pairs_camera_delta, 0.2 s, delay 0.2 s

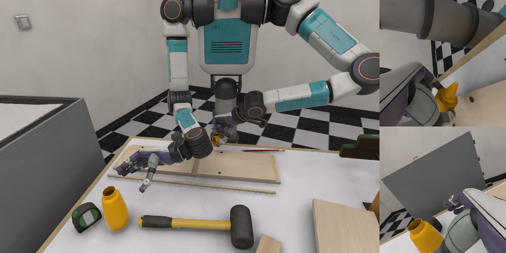R -169 148 616, -58 73 -36, -75 -31 59, 93, tips 15 -10 122, 21 103 119, 4 105 123, -13 105 119, -28 102 98. L 109 56 864, -50 85 19, 27 36 -89, 17, tips 15 -21 122, 15 -73 123, 7 -32 70, -8 -29 64, -17 -31 56. Camera 555, -5 -86 -50

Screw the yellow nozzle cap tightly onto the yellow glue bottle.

R: position x=+0 y=+0 z=+0 thumb thumb_x=+0 thumb_y=+0 thumb_z=+0 index index_x=+0 index_y=+0 index_z=+0 ring ring_x=+0 ring_y=+0 ring_z=+0 | L: position x=+21 y=+13 z=-19 rotation rx=+8.9 ry=+1.6 rz=-14.9 grip=-15 thumb thumb_x=+2 thumb_y=-16 thumb_z=-4 index index_x=+2 index_y=+15 index_z=-2 middle middle_x=+0 middle_y=+0 middle_z=+1 ring ring_x=+0 ring_y=+0 ring_z=+0 little little_x=+0 little_y=+0 little_z=+1
